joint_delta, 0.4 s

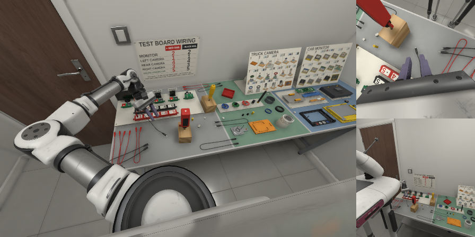R joints -59 93 96 95 -125 -93 -74, 673 29 141, -43 -35 -83, -63 78 0, 22. Torso joints 670. Base. Head -11 52. Camera 243 -15 654, 60 -12 -79, -20 -98 0

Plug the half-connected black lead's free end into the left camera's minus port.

R529388546379447449560500 B500500500 E500500
